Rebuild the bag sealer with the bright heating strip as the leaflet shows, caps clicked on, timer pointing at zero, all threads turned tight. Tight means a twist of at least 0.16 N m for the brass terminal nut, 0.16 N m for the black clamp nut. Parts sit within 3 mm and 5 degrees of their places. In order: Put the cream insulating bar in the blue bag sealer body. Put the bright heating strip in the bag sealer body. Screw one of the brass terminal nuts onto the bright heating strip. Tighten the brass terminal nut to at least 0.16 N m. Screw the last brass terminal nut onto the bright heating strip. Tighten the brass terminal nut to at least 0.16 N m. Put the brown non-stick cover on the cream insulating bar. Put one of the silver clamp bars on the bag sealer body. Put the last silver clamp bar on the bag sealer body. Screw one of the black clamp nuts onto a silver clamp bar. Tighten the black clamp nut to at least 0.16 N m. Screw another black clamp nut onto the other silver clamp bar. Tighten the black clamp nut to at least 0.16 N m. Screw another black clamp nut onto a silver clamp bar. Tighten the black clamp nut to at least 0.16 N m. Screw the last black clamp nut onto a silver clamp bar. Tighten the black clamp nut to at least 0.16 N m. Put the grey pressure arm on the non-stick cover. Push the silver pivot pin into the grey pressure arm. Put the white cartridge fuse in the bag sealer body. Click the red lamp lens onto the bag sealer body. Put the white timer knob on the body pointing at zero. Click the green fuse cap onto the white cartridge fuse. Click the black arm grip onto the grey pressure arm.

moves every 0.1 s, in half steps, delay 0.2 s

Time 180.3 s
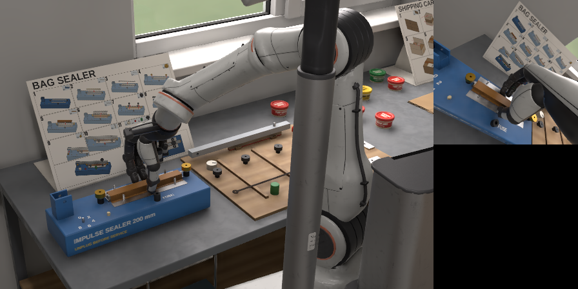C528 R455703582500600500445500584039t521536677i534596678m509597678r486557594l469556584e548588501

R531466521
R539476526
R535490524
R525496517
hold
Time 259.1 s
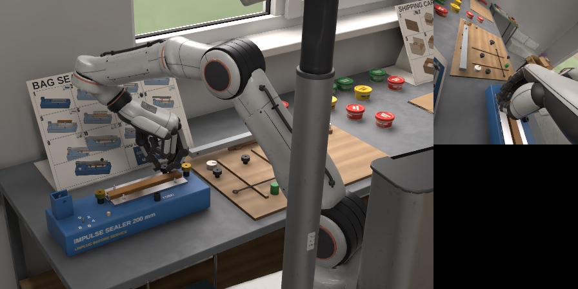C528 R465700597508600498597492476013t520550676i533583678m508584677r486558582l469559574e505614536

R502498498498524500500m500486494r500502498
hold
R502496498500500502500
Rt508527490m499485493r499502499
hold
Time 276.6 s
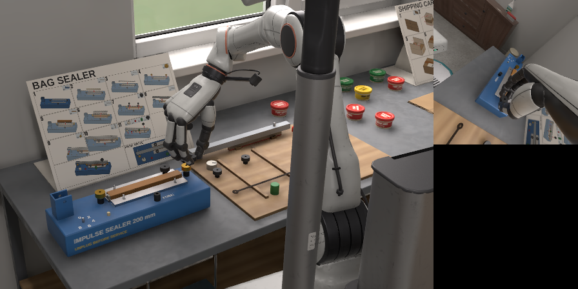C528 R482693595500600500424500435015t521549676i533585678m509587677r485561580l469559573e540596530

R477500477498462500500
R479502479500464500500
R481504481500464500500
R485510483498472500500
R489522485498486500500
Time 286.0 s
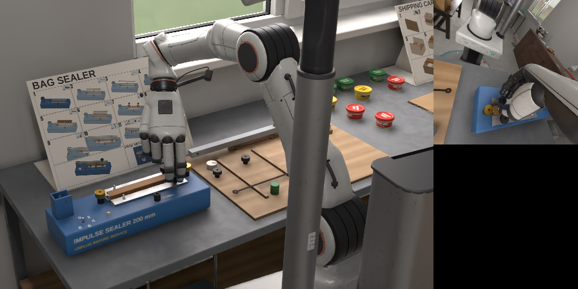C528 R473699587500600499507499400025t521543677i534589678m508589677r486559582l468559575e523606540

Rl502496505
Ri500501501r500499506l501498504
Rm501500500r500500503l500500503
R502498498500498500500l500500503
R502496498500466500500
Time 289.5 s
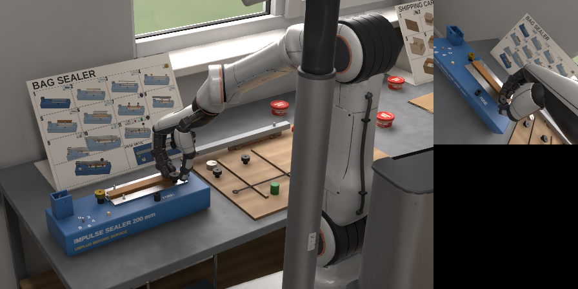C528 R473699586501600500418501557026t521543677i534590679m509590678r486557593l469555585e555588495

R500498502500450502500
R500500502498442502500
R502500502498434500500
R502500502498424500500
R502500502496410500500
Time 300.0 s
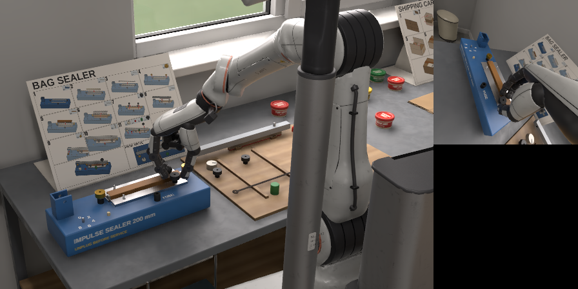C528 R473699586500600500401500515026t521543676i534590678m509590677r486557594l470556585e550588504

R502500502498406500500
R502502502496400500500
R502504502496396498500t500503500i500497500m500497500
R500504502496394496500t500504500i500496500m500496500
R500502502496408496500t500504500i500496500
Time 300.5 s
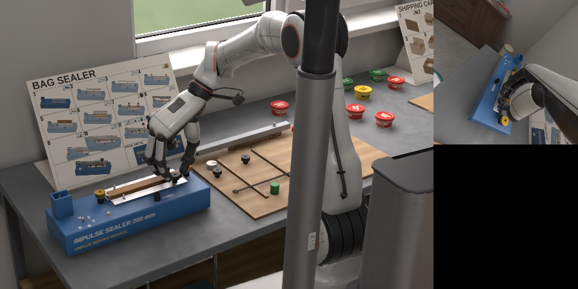C528 R473699587498600502425500433025t521544676i534589678m509590677r486557594l470556585e539595527

R500502500496450496500t500504500i500496500m500496500
R502500498498484494500t500499500i500495500m500496500
R504500500i500501500
Rt500502499i500499499m500501500
R504500500498514500500t501509498i499497499m500499499r500500498l500500498
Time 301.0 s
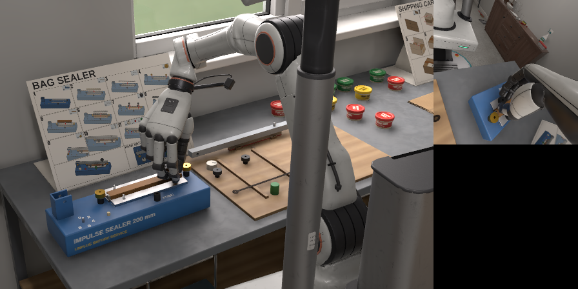C528 R473699587500600500461500408018t521546677i534586678m509584678r486557594l470556585e531600536

R504500498500554500500t501514497i499493498m500496498r500500496l501500496
R506498498500588500500t502515496i498492498m500493497r500500496l501501496
R504498496500602500500r500500496l501501496
R504498496502604502500m500493497r500500496l501501496
R504498496504604502500i499493498r500500496
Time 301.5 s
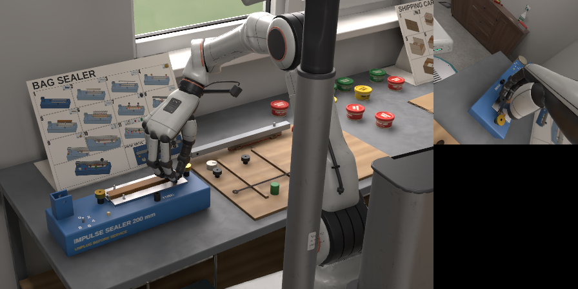C528 R473699587502600498413501450014t519549676i534584678m509584677r486557589l470556580e539595527

R504498496504598502500m500494498r500501496l500501497
R502498496504586502500t504513496r500501496l500501497
R502498496504576502500
R502498496504564502500r499501496l500501497
R502498496504556502500
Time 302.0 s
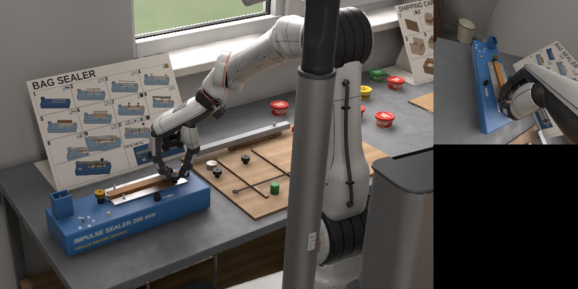C528 R473699586501600498403502524014t520549676i534584678m509584677r486558583l470558575e550588504

R502498496504548500500
R502498496502540500500t505513496r500502498l500501498
R502500496502536500500
R500500498502534500500
R500500498502530500500
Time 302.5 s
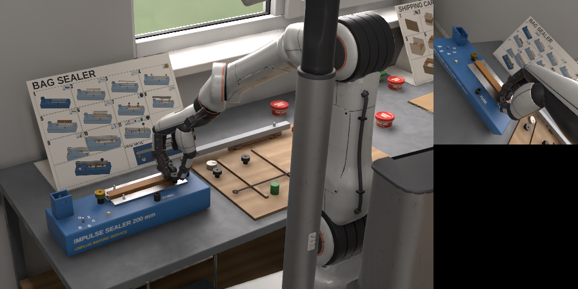C528 R474699586500600498423501563013t521550676i534584678m509584678r486560580l469559572e555588495

R500500498502530500500
R500500498502530500500
R500500496502530498500
R500500498500532498500
R500500498500534500500
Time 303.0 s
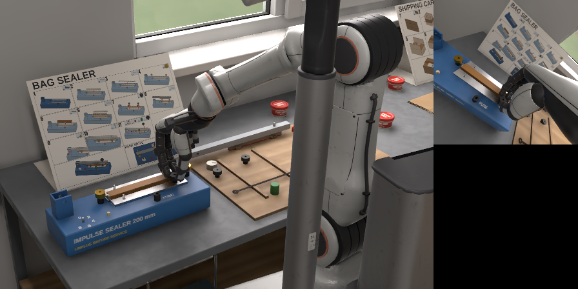C528 R474699586500600499447501585013t521550676i534584678m509584678r486560579l469560572e557588493

R500500498500538500500
R500500498500546498500
R500500498502554498500t504512497i498492497m499493497r499501500
R498500498502562498500
R498500500500576498500
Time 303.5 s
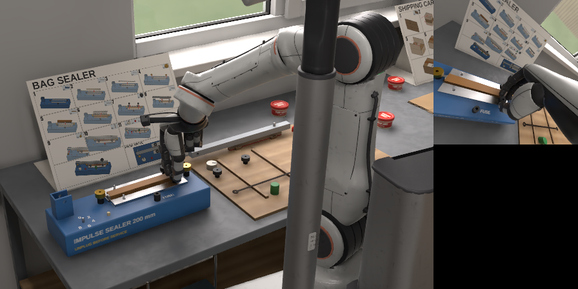C528 R474699586500600500487500599013t521550676i534585678m509584677r486560579l469560572e555588495

R498500500500590498500
R498500500500600498500
R498500502500600498500
R498500502500602496500
R500500502498604496500
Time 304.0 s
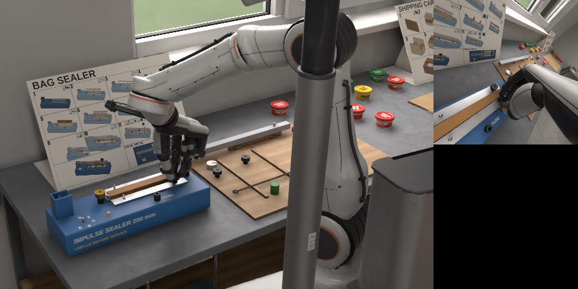C528 R473699586499600500568500573013t521549676i534584678m508582677r485561579l469560572e537590507

R500500502498604498500
R500502502498606498500m500496498
R502502504498604500500
R502502504498604500500
R504500502498604500500
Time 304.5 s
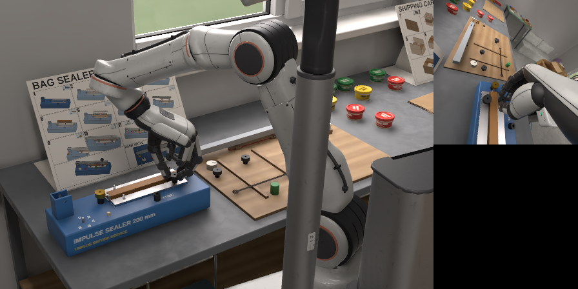C528 R472699586500600500599500484012t521549676i534584678m508582676r485561579l469560572e517601524

R504502502498606500500
R504502502498604500500
R504500502498604502500
R506500500500602502500
R506500500500594502500t502509497i499494498m500498499
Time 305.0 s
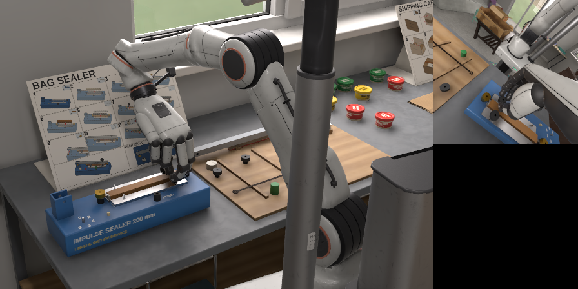C528 R472699587501600500541500409012t521550676i534584678m508582676r485561579l469560572e517608539

R506500500498558502500t501503500i500498500m500499500
R504500500498520504500t500499500i500501500m500501500
R504500498t501499500i500502500m500501500
Rt501498500i500503500m500502500
Rt501498500i500503500m500503500
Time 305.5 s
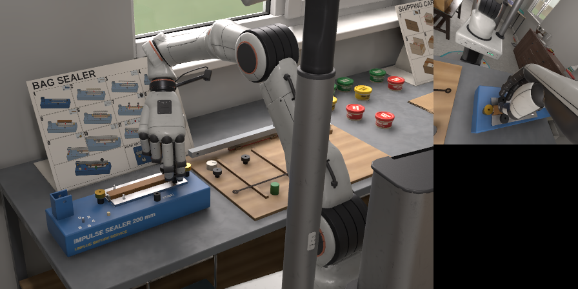C528 R473699587500600499507499400016t521547676i534586678m508583676r485561579l469560572e523606540

Rt501498500i500503500m500504500
Ri500501500
Rt500499500r500499501l500499501
Rt500499500i499501500m500501501r500498506l501498505
Rt500498500m501502501r501498505l500498504
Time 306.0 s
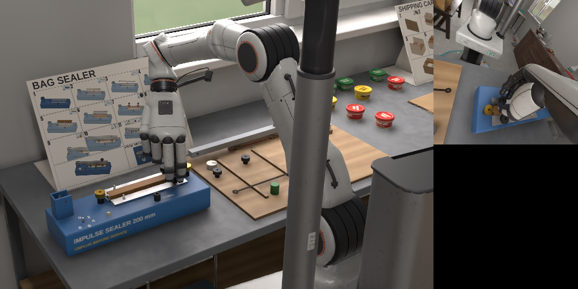C528 R473699587500600499507499400021t522545676i534588678m508587676r485560580l468559572e523606540

Rr501498509l501498508
Rl500499505
Rr499500505l501500504
Rr499500503l501500502
R502498500502492500500r500500503l501500502
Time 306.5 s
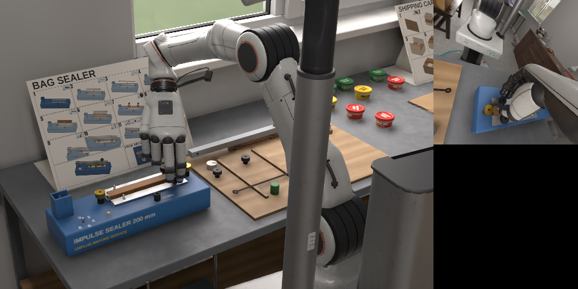C528 R473699587500600499507499400025t522543676i533589678m509589677r486558590l469557581e523606540

R502496500502454500500r500500503l500500502
R500496498500418500500r500500502l500500502
R498498496500404500500
R498500498500400498500l501499501
R500498498502398496500l501499501
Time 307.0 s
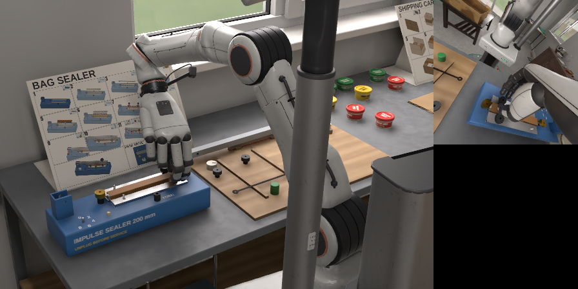C528 R473699587498600500562501421025t522544676i533589678m509589677r486558594l469556584e518607538

R500498498502398496500
R502498496502400498500
R502498496502402498500
R502498496502402498500
R502498498502402498500t500502500i500498500m500498500
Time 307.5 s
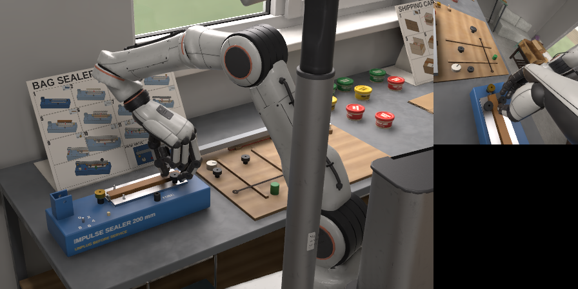C528 R473699586499600499600501495025t522544676i533589678m509589677r486557594l470556585e517601524

R502498498502398500500t500504500i500496500m500496500
R502496496502410500500
R504496496502446500500t500504500i500496500m500496500
Rt500503500i500501500m500496500
Rt499499500m500499500
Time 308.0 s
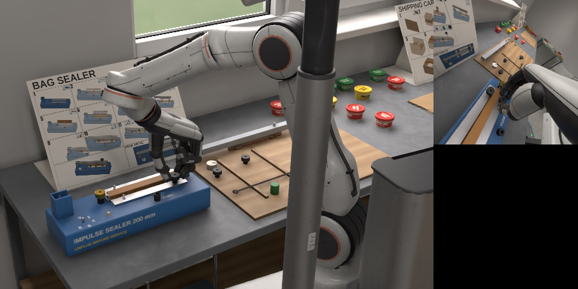C528 R473699586501600500573500568017t522547677i534586678m509585678r486557594l470555585e531592511

Rt500504499i499497499m500499499r500500499l500500499
R502498500500510500500t500507498i499495499m500498499r500500496l501500496
R502498500500546500500t500506498
R500500502500582500500t500506498m500497499r500500496l501501496
R500500502500596500500t501508498i500495499r500500496l501501496
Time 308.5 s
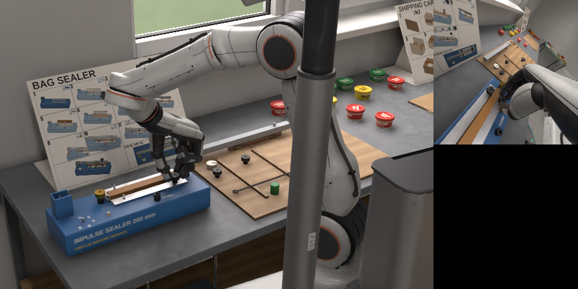C528 R473699586500600500583500556016t521548676i533586678m509584677r486557591l470556581e528593513

R502500502500598500500t502509498i499494498m499496498r500500496
R502500502498598500500t502510497m499495498r500501496l500501497
R502500502498600500500t502511497i499493498r500501496l500501497
R504500502498598502500t502512497i499493498m500495498r500501496l500501497
R504500502498600502500i499492498m500494498r500501496l500501497
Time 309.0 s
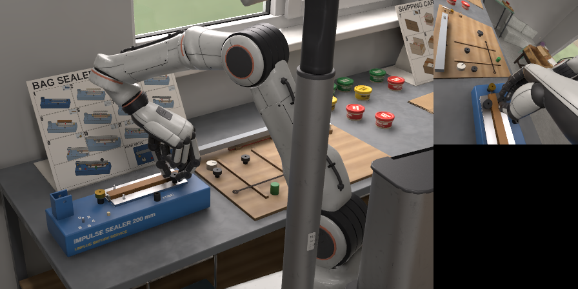C528 R472699586501600501595500469014t521550676i534586678m508584677r486558585l470557576e515604529

R504500502498600502500t502512497l500501497
R506500502498600502500i498491497r499502498l500501498
R506500500498600502500
R506500500498590502500t502509497i499494498m500496498
R504500500500554504500t501503499i500499500m500499500r500499500
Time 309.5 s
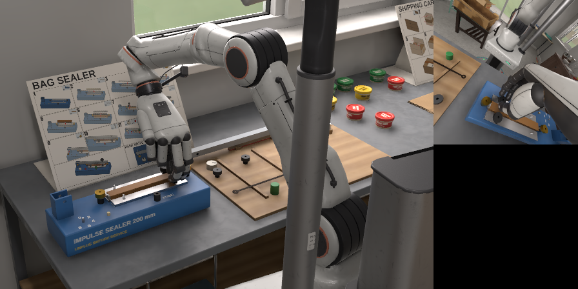C528 R473699587502600500530500405013t521550676i534585678m508583677r486560580l469559573e519608540

R504500500500518504500t500500499i500501500m500501500r501499501
Rt500499500i500502500m500502500
Rt500499500i500503500m500503500
Rt500498500i500503500m500503500
Rt500497500i500504500m500504500
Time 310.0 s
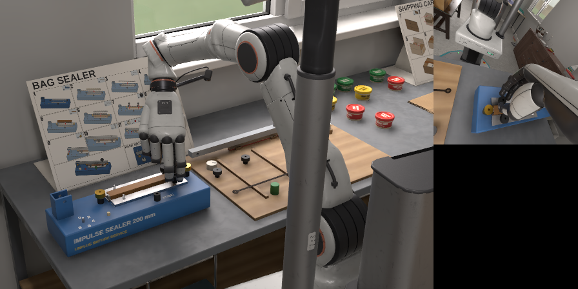C528 R473699587501600499507499400017t521548676i534587678m508585677r487559581l469559573e523606540

Rm500502500
Ri500501500r499499503l501498503
Rt501499500m500501500r499500505l500498505
Rt501499501r499499504l501496506
Rt500498501m500501501r500501506l501499507
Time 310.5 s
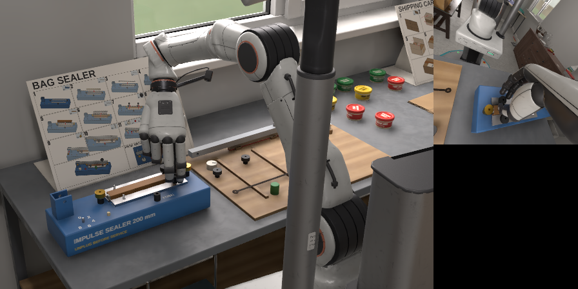C528 R473699587500600499507499400023t521545676i534590678m509589677r486558585l469557576e523606540

Rr500500505l501499505
R502498498500490500500r500501505l500501504
R502498498500454500500r500500503l500500503
R500496498500418500500
R498498498500400500500r500499502
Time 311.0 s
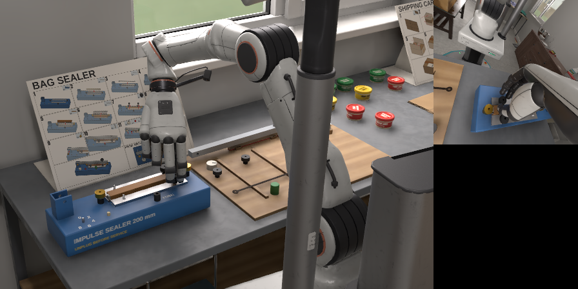C528 R473699587500600499521500402025t521543677i534590678m509589678r486559591l469556583e521607540

R498498498502394498500
R500498496502394498500r500499501
R500498496502396498500
R502498498502394496500
R502498498502396496500
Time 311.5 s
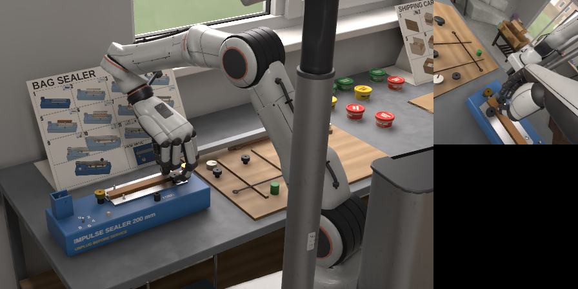C528 R472699586498600499593501463025t521543677i534590678m509589678r486557593l470555584e515604530

R502498496502396498500
R502496498502396500500
R504496496502394500500
R504496496502396500500
R504496498502398502500
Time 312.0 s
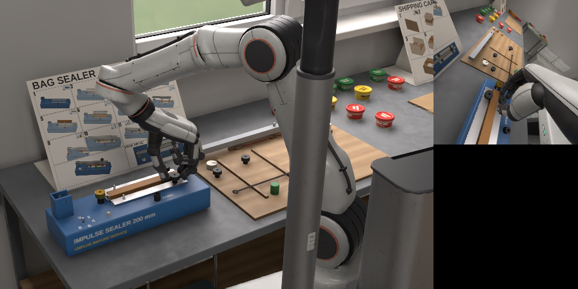C528 R473699586501600499582500557025t521543677i534590678m509589678r486557593l470555584e528593513

R504496498502396502500
R504496496502398504500
R504496496502406504500
R504496498502422504500
R504496500500434504500
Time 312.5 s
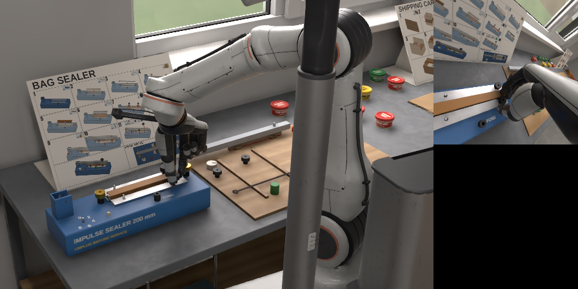C528 R473699586502600499501501600025t521543677i534590678m509589678r486557593l470555584e551588499

R504498500500444502500
R502496500500454504500
R502496500500460504500
R502496502500466504500
R504498502502470504500
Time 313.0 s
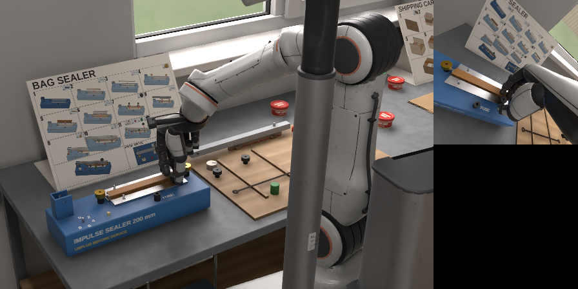C528 R473699586501600499449501586025t521543677i534590678m509590678r486557593l470555584e557588493

R504500500506474506500
R504502498508478510500
R504502498508480510500t500504500i499497500m500496500
R506502500506480506500t500506500i499495500m500494500
R504500502502480504500t500506500i500495500
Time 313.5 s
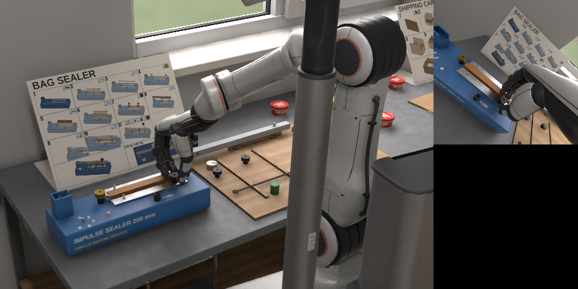C528 R473700586496600505430494572022t521545677i534589678m509588678r486557593l470555584e558588491

R502500502498482502500t500506500i500499500m500499500
R502500500498488502500t500502499i500498499m500498499
Rt501513496i499493498m500493497r500500498l501500498
R500498500500500500500t502524491i498487496m500487494r500500496l501501496
Rt503529489i497485495m499485493r500500496
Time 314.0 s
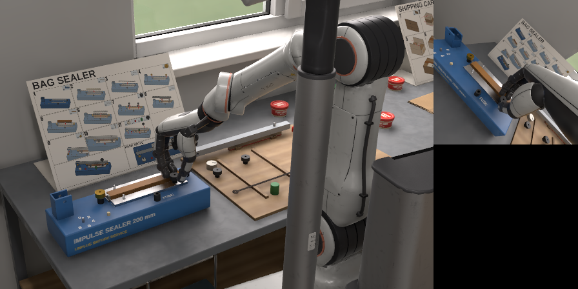C528 R474700586494600504423492563015t521550677i534586678m509585678r486557592l470556583e557588492

Rr500500496l501501496
R502498500500502500500t503529489m499486494r500500496l501501497
R502498500500510500500r500501496l501501497
R502498500500518500500i498486495r500501496l500501497
R500498500500520500500
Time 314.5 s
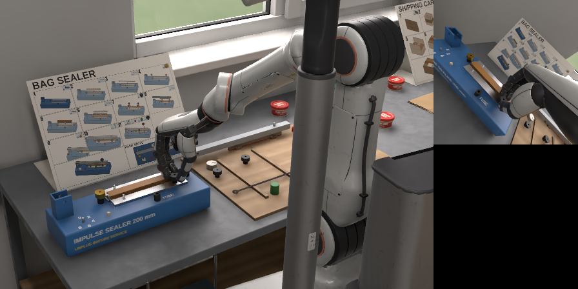C528 R474700586494600504425493566012t522551676i534585678m508583678r486558586l470557578e557588491

R500498498500520500500r499501496l500501497
R500498498500520500500
R500498498502520500500r499501497l500501497
R500498498500520500500
R500498498500522500500r500502498l500501498
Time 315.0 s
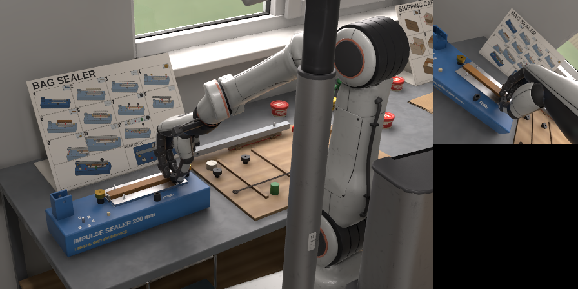C528 R474700586495600506439493579012t521551676i534584678m508584678r486559582l469559574e559588490

R500498498500524498500
R500498498500524498500
R500498500500524500500
R500498500500524500500
R500500498500536498500
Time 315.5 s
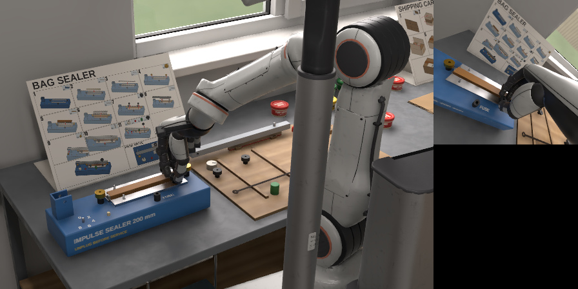C528 R474700586497600506460493591012t521551676i534584678m508584678r486560580l469560572e559588491

R500500498500552498500
R498498500502564498500
R498498500502568498500
R498498500500570498500
R500498502498568498500
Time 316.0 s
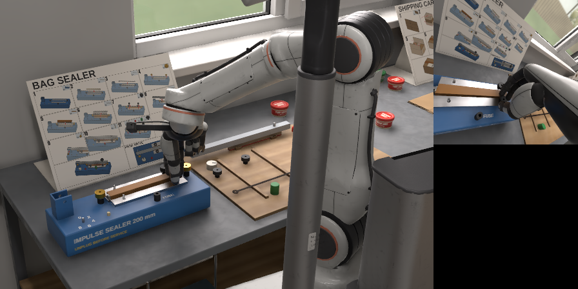C528 R473700586501600509512491599012t521551676i534584677m508584678r486560580l469560572e552588498

R500498502498568498500
R500498502498570498500
R502500500498552498500
R504500500498524498500
Rt508528490m500484493
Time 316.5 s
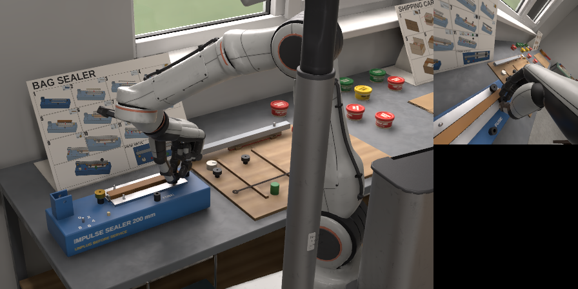C528 R472700586504600507560492580012t518551676i534583677m508585678r486560580l469560572e534591507

hold
hold
R504498500500516500500t509529489
R502498500500538500500
R502500500498552498500
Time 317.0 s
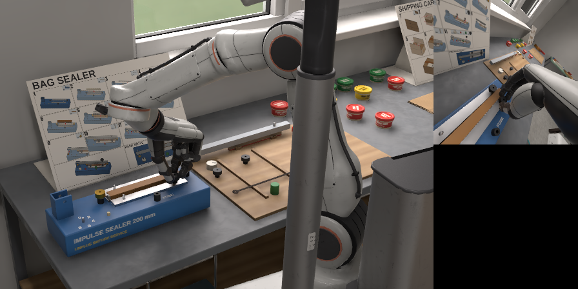C528 R472700586505600507568492573012t519550676i535583677m509585678r486560580l469560572e532591508

R502500502498558498500
R502500500498544500500
hold
Rt511529489i496488496m499483492
hold
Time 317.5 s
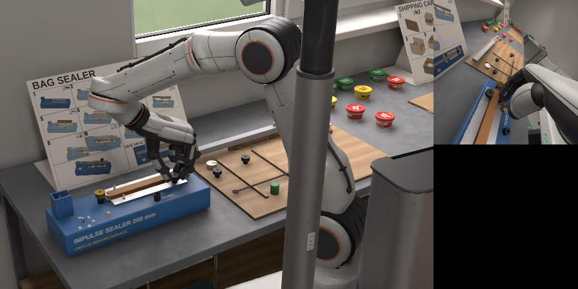C528 R472700586507600504588492546012t517551676i535583677m509585679r486560580l469560572e522596515

Rt511528490i497489496
Rt506514496i499494498m499492497
Rt499500500i501500500m500500501
Rt500499500i500501500m500501500
R504500498t500498500i500502500m500502500
R504500498500502500500t501498500i499502500m500502499
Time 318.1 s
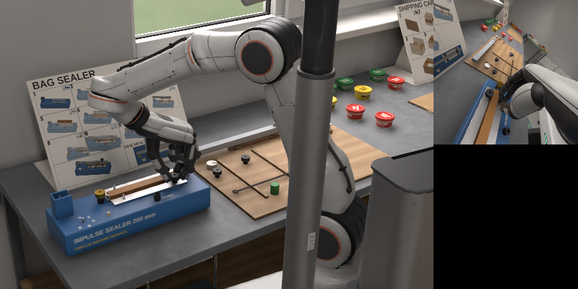C528 R472700586507600504588492546016t517548676i535585678m509587679r486560580l469560572e522596515

Rt501497500i500503500m500503500
Rt502494500i499506500m500503499r500498506l500499502
Rt503496500i499506500r500498505l501497508
Ri499503500r500496507l501498505
Rt502500500i499499500r500499508l501498508
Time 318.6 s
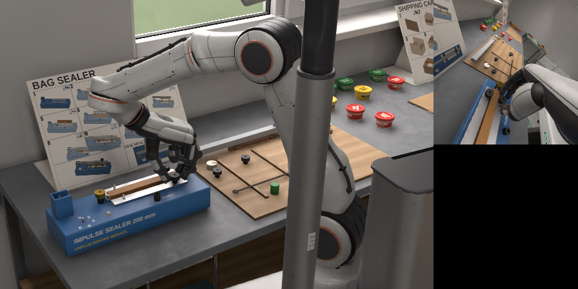C528 R472700586507600504589492546027t519543676i534592678m509591678r486558585l469557577e522596516

Rl501499506
Rt501500500m500499500r500501505
Rr500500503
Rl500499501
Ri500501500
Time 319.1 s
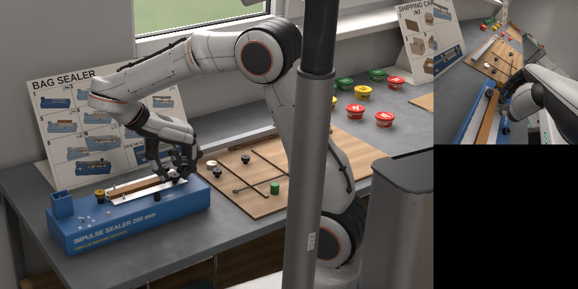C528 R472700586507600504589492546026t521543676i533590678m509590678r486557593l470556584e522596516

R504496500500472500500i500499500
R506496498500428500500
R506494496500404502500i500499500
R506496496500400502500
R506498496500406502500t500504500i500496500m500495500
R506498496500410502500
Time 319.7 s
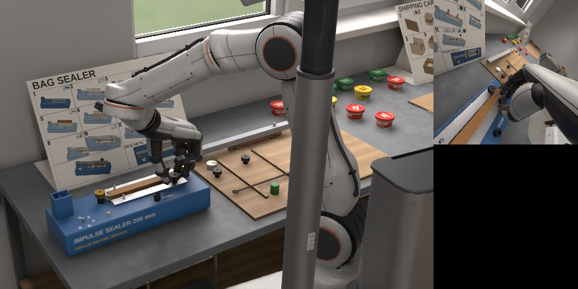C528 R473700586505600506546492589026t521543676i533589678m509590678r486557594l470555584e538590505

R506496496502424504500t500504500m500495500
R504498498502452504500t500504500i500501500m500494500
Rt500504500m500500499
Rt500504500m500500499
Rt501506498i500496499m500495498r500500499
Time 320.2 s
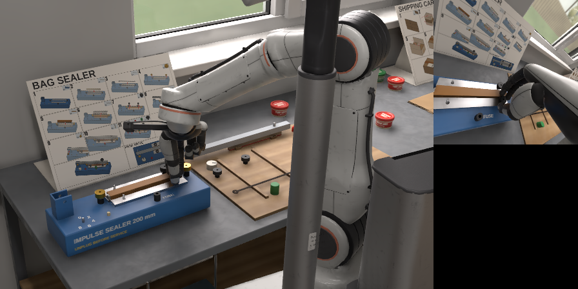C528 R473700586500600507492493599017t521548677i534588678m509584679r486557594l470555584e554588496

R500498500500506500500t502516494i499490497m499489496r500500496l501501497
R500498500500526500500t503526490i498485496m499484494l501501496
R498498500500546500500t503527490i497486496m499484493r500500496
R498498500500556500500r500500496l501501496
R500498500500554500500r500500496
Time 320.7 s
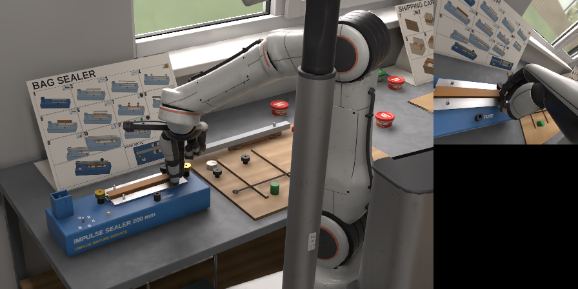C528 R473700586501600508505492600013t520550676i534585678m508584678r486557590l470556581e550588499

R502498498500532498500t508523492i498490497m500485494r500501496l501501497
Rt510520494i498493498m500486494r500501496l500501497
Rt511523493i498491497m499484493r500501496l500501497
Rt512526491i497489496m498482492r499501496l500501497
R502500500500508500500t512527490m498482491r499501497l500501497
